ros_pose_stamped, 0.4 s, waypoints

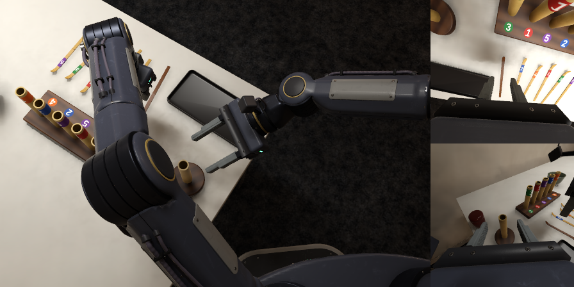R 407 269 164, -27 84 -47, 95 31 0, 65. L 587 415 112, 6 -3 -100, 49 87 0, 35. Camera 168 269 901, 33 -3 -94, -10 -100 0
right_pose: {position: {x: 0.4068, y: 0.2691, z: 0.1638}, orientation: {x: -0.503, y: -0.693, z: -0.305, w: 0.417}}
right_gripper: {position: 0.0651}
left_pose: {position: {x: 0.5872, y: 0.4148, z: 0.1120}, orientation: {x: 0.255, y: 0.966, z: -0.007, w: 0.033}}
left_gripper: {position: 0.0353}

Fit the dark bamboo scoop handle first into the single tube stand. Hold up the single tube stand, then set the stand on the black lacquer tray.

right_pose: {position: {x: 0.3935, y: 0.3085, z: 0.1104}, orientation: {x: -0.503, y: -0.693, z: -0.303, w: 0.417}}
right_gripper: {position: 0.0497}
left_pose: {position: {x: 0.5884, y: 0.4146, z: 0.0400}, orientation: {x: 0.255, y: 0.966, z: -0.007, w: 0.033}}
left_gripper: {position: 0.0183}
